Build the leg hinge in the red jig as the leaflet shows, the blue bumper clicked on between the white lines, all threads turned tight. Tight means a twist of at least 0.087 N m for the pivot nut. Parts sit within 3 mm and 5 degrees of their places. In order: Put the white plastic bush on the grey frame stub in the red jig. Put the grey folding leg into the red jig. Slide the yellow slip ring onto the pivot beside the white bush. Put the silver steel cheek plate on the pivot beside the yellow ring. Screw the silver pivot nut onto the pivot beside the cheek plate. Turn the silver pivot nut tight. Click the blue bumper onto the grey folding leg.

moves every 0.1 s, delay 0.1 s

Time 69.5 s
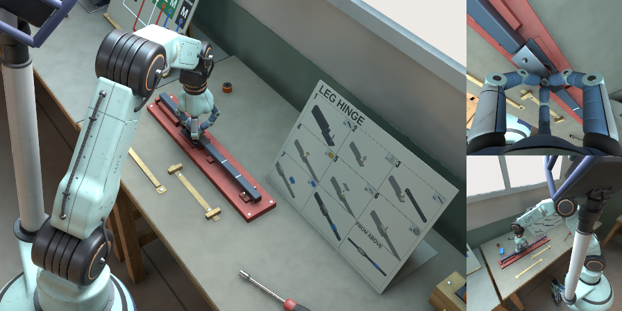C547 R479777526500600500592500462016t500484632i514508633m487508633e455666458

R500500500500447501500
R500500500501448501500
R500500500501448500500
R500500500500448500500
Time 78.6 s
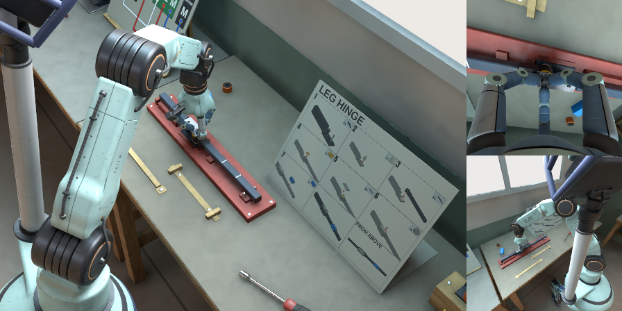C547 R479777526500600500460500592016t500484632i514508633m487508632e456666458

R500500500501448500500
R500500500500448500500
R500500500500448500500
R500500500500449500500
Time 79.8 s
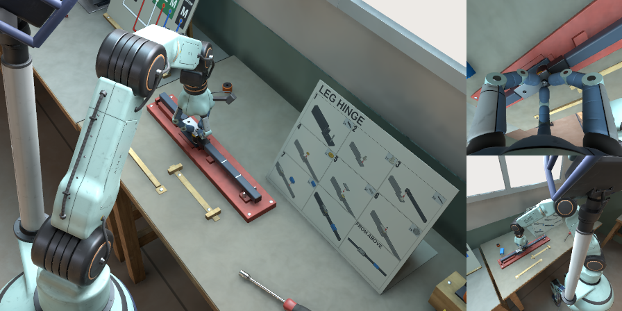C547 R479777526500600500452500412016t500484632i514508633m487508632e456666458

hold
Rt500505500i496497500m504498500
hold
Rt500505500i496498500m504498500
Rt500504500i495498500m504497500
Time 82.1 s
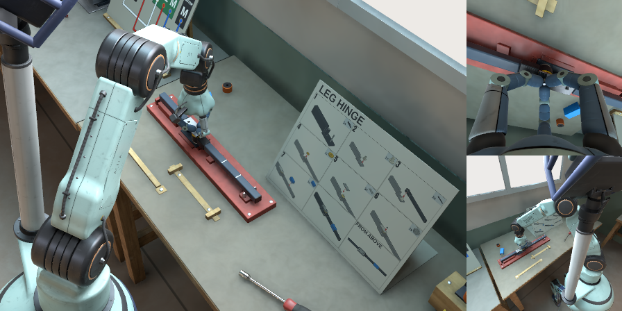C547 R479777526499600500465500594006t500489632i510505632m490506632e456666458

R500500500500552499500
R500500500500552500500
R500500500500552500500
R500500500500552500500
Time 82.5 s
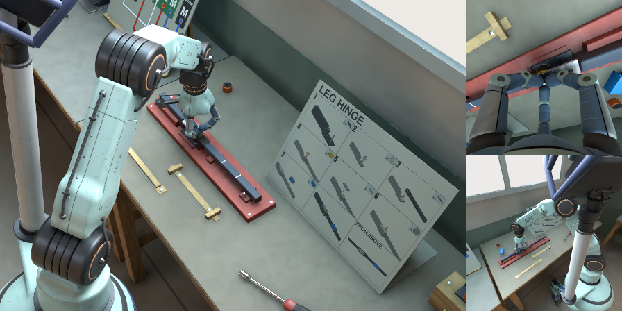C547 R479777526500600500551500586006t500489632i510505632m490506632e455666458

R500500500500552500500
R500500500500552500500
R500500500499552500500
R500500500499552500500
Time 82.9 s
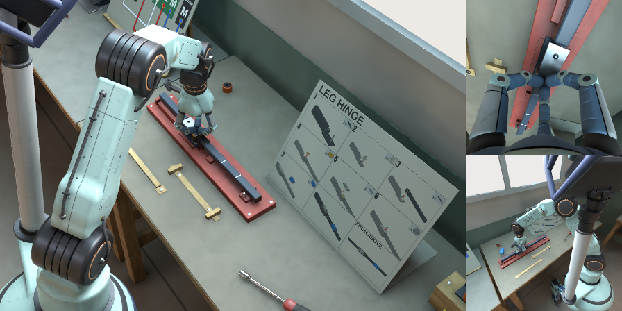C547 R479777526499600500597501524006t500489632i510505632m490506632e456666458

R500500500500551499500
R500500500500551499500
R500500500500552500500
R500500500500553500500
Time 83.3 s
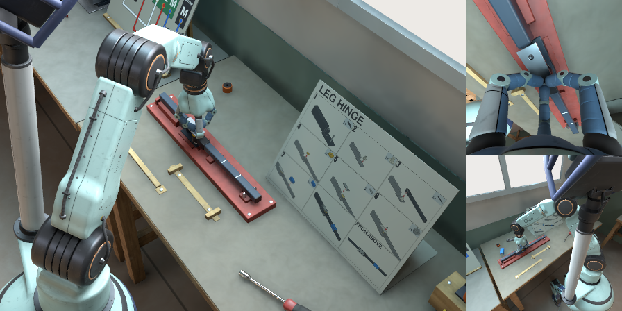C547 R479777526500600500590500457006t500489632i510505632m490506632e456666458

R500500500500553499500
R500500500500552499500m506495495
R500500500500551500500
R500500500500552500500
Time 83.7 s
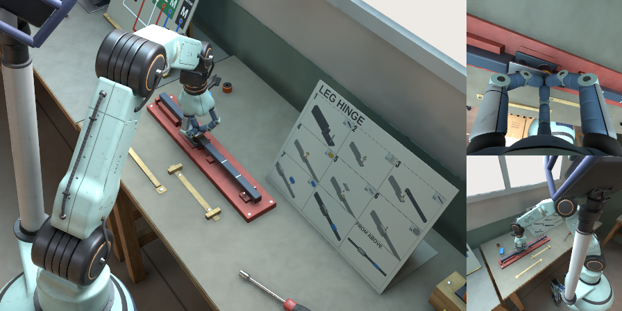C547 R479777526499600500524501403006t500489632i510505632m490506632e456666458

R500500500499541500500
R500500500499520500500
hold
hold
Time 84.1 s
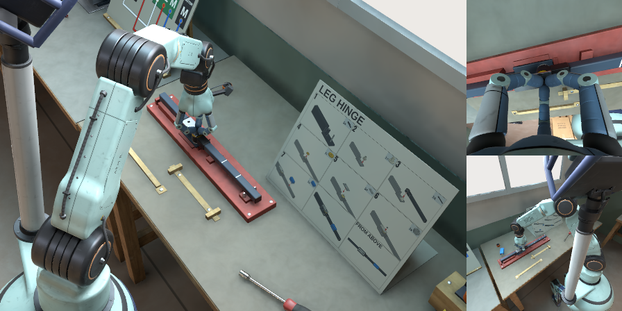C547 R479777526499600500486500401006t500489632i510505632m490506632e456666458

Rt500503498i495498497m505496496
R500501500t500501499i498499499m502499499
Rt500499500i501501500m499501500
Rt500496500i503502500m497502500
Rt500496500i504502500m496502500
hold
Ri502501500
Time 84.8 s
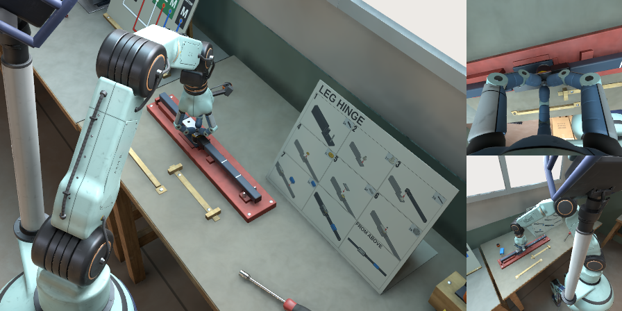C547 R479777526499600500487500401012t500485632i512507632m488507632e456666458

Rt500499500
R499500500500497500500
R499500500501478500500
R500500500501458500500
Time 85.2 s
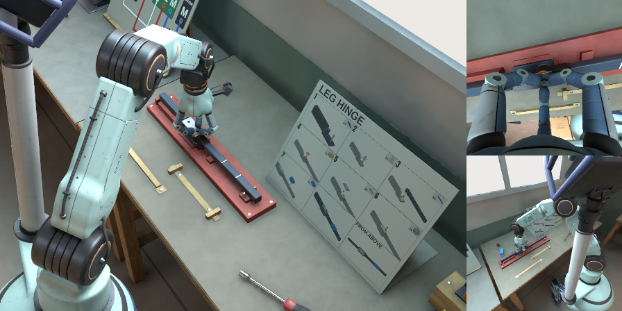C547 R479777526499600500493500400015t500484632i514507632m486508632e456666458

R501500500500450500500
R500500500500449500500
R500500500500447500500
R500500500500448501500
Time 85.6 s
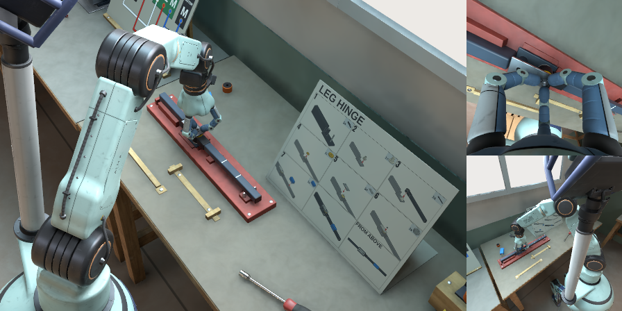C547 R479777526500600500564500423015t500484632i514507632m486508632e455666458

R500500500500449501500
R500500500500448500500
R500500500500448500500
R500500500500448501500
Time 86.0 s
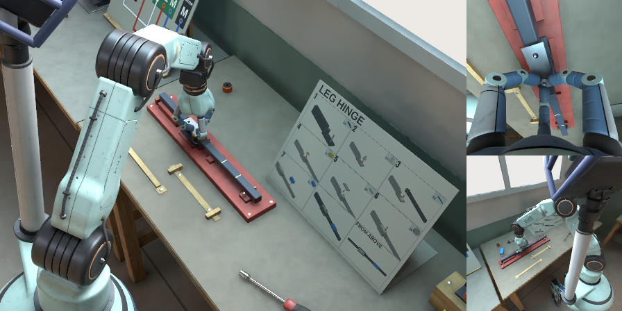C547 R479777526500600500600500500015t500484632i514507632m486508632e455666458

R500500500500447501500
R500500500501448501500
R500500500501448500500
R500500500500448500500
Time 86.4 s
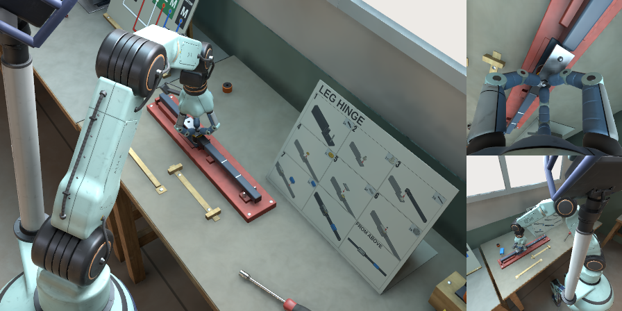C547 R479777526500600501570500572015t500484632i514507632m486508632e456666458

R500500500500448500500
R500500500500449501500
R500500500500449501500
R500500500500448500500
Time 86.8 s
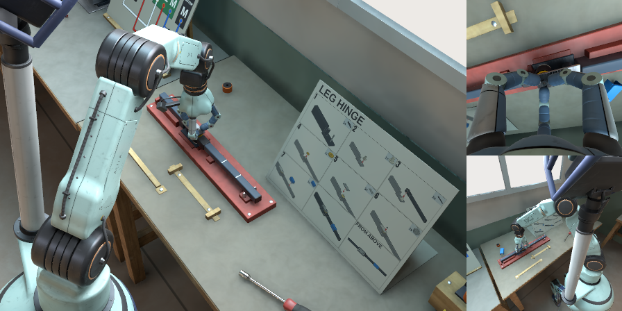C547 R479777526499600500508500600015t500484632i514507632m486508632e456666458

R500500500500448500500
R500500500500447500500
R500500500500447500500
R500500500500448500500
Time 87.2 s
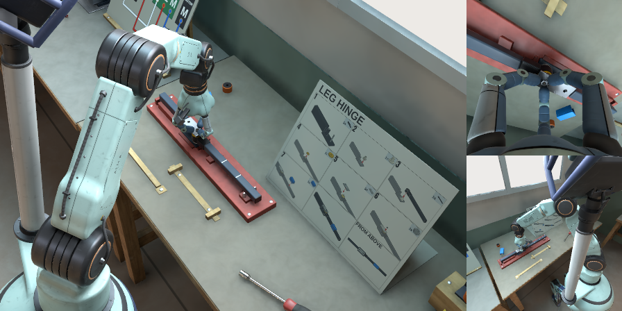C547 R479777526500600500428500570015t500484632i514507632m486508632e456666458

R500500500500448501500
R500500500500448501500
R500500500501448500500
R500500500501448500500
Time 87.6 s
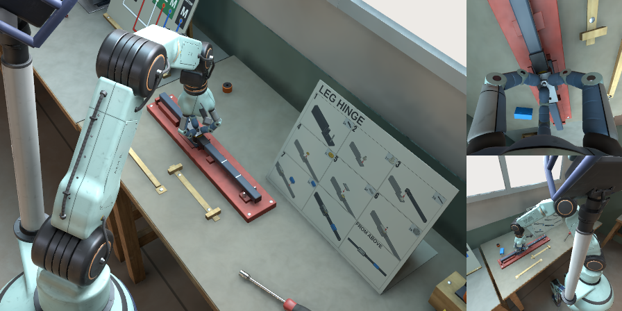C547 R479777526499600500400499508015t500484632i514507632m486508632e456666458

R500500500500447500500
R500500500500447500500
R500500500500448500500
R500500500500451501500
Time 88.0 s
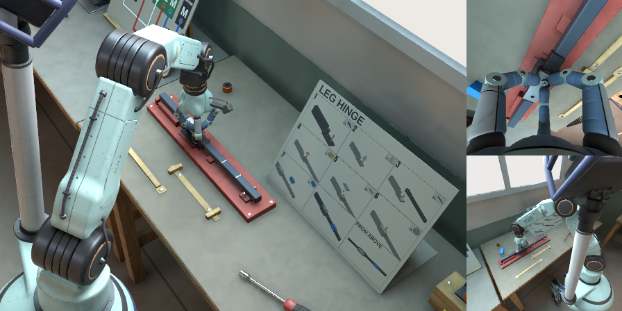C547 R479777526500600500424500435015t500484632i514507632m486508632e456666458

R500500500500469501500
R500500500500489500500
hold
hold
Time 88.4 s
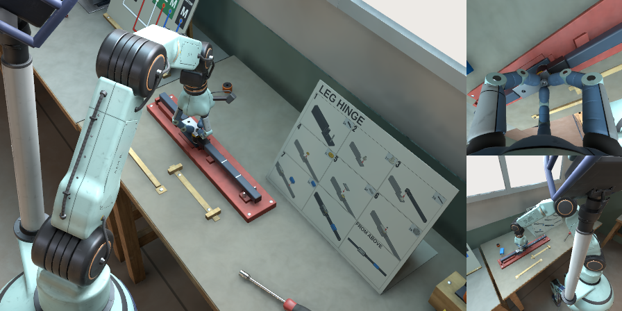C547 R479777526500600500454500411015t500484632i514507632m486508632e456666458

Rt500505500i496498500m504498500
hold
Rm504498500
Rt500504500i496498500m504498500
Rt500499500i500501500m504497500
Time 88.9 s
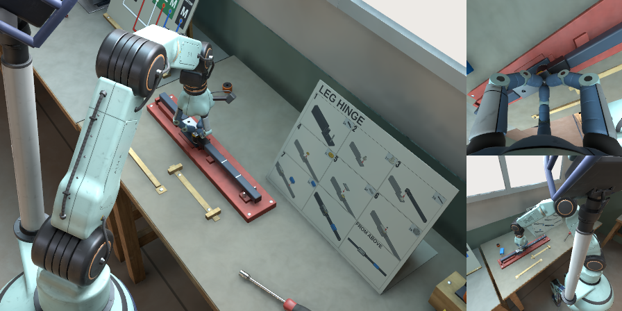C547 R479777526500600500454500411006t500489633i510506633m490506633e456666458

Rt500500499i498499499m502499499
Rt500502498i496498497m504498496
Rt500504498i495497497
R500500500500512500500t500503498i496498497
R500500500500533500500t500502499
R500501500500547500500m503498498
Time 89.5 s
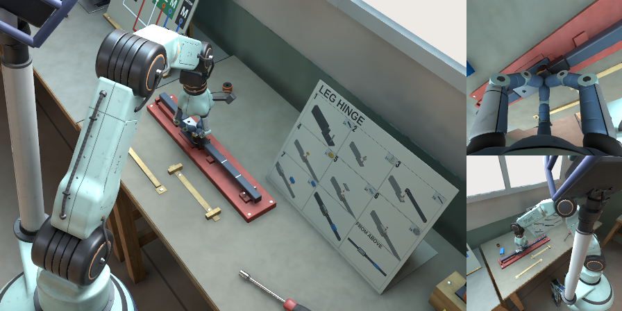C547 R479777526500600500441500419005t500489632i509505632m491505632e456666458

R500501500500551499500t500502499i497498498
R500501500500552499500i496497497
R500501500500553500500t500503498i495497497m504497497
R500501500500553500500t500504498i495497496m505497497
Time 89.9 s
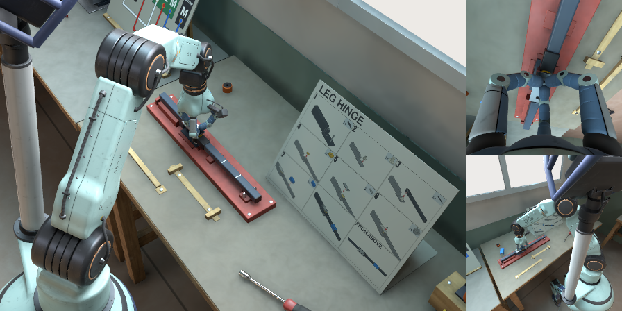C547 R479777526500600501402500483005t500489632i509505632m491505632e455666458

R500501500499552500500i494496496m505496496
R500501500499551500500
R500501500500552500500
R500501500500552500500
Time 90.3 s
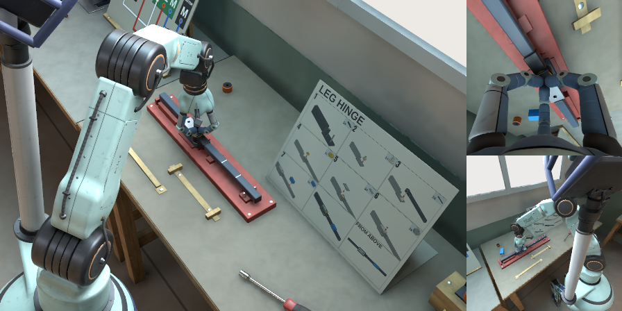C547 R479777526500600500419500558005t500489632i509505632m491505632e456666458

R500501500500553500500
R500501500500553500500
R500501500500552500500
R500500500499552500500
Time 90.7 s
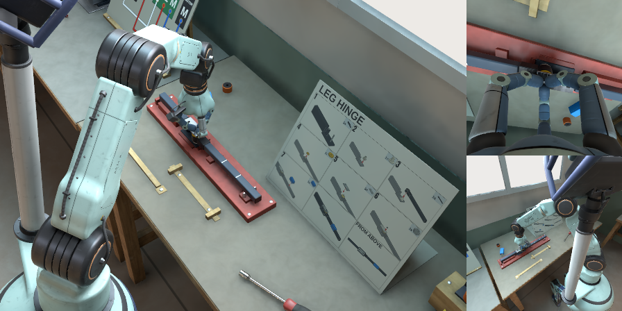C547 R479777526500600501475499597005t500489632i509505632m491505632e456666458

R500500500499552500500
R500501500500552499500
R499501500500552499500
R499501500500552500500
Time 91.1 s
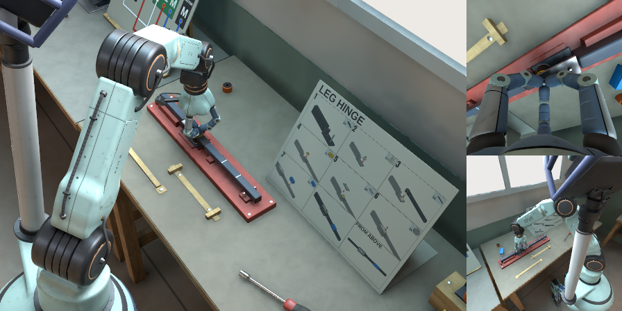C547 R479777526500600500551500586005t500489632i509505632m491505632e456666458

R500501500500552500500
R500500500500552500500
R499500500500553500500
R499500500500553499500
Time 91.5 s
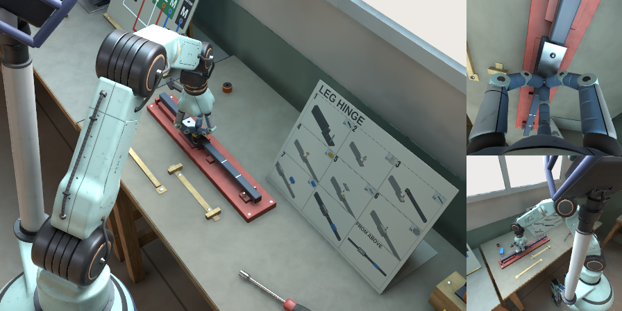C547 R479777526499600500597501525005t500489632i509505632m491505632e456666458

R499500500499552499500
R500500500500552500500
R500501500500552500500
R500500500500552500500
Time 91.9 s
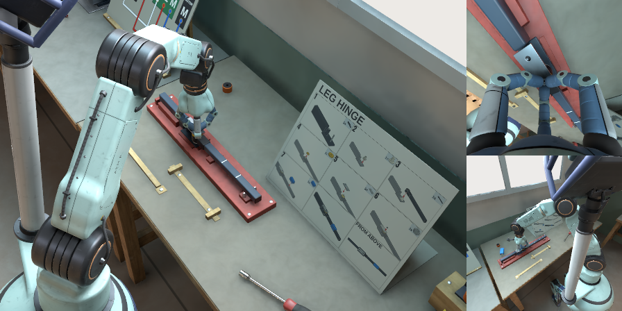C547 R479777526499600500585501448004t500490632i509505632m491505632e456666458

R500500500499552499500
R500500500499552499500
R500500500500552500500
R500500500500540500500
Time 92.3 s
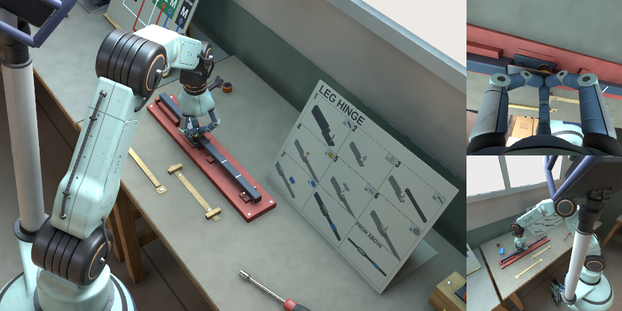C547 R479777526500600500513500401004t500489632i509505632m491505632e456666458

R500500500500519500500
hold
hold
Rt500503498i496496497m504497498
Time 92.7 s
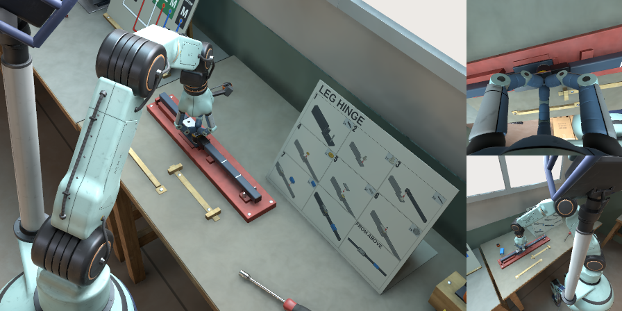C547 R479777526499600500486500401004t500489632i509505632m491505632e456666458

Rt500501499i499499499m501499499
Rt500499500i501501500m499501500
R500501501t500497500i503502500m497502500
Rt500496500i504502500m496502500
hold
Rt500498500i502501500m498501500
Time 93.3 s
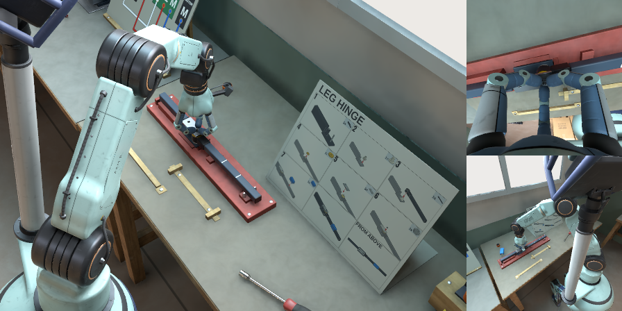C547 R479777526499600500486500401011t500486632i512506632m488507632e456666458

hold
R500500499500497500500t500499501i501501501m499501501
R500500499500479500500
R500500500500459500500
R500500501500450500500
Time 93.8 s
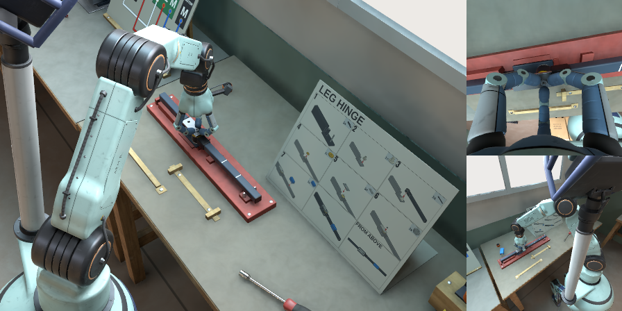C547 R479777526499600500499500400014t500485633i513507632m487508632e456666458

R500500500500450500500
R500500500501449500500
R500500500501448501500
R500500500500449501500
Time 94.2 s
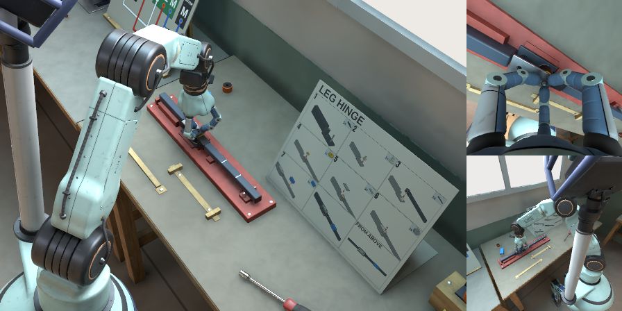C547 R479777526500600501576500435015t500484633i513508633m487508633e456666458

R500500500500449500500
R500500500500448500500
R500500500500449500500
R500500500500449501500
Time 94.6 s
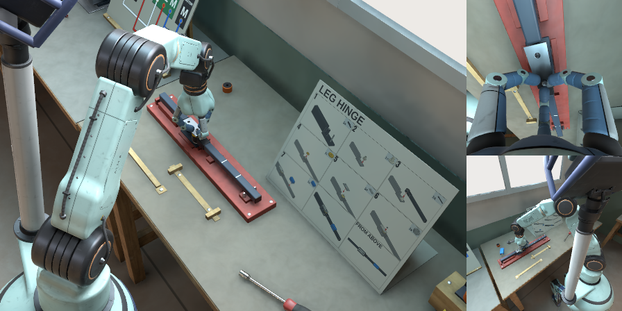C547 R479777526500600500600500497015t500484633i513508633m487508633e456666458

R500500500500449501500
R500500500500450500500
R500500500500449500500
R500500500500449501500
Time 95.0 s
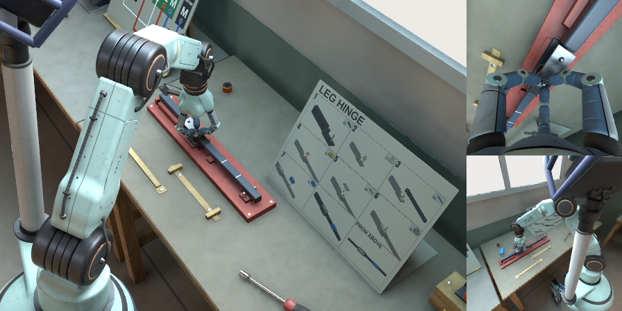C547 R479777526500600500567500574015t500484633i513508633m487508633e455666458

R500500500500449501500
R500500500501449500500
R500500500501449500500
R500500500500450500500
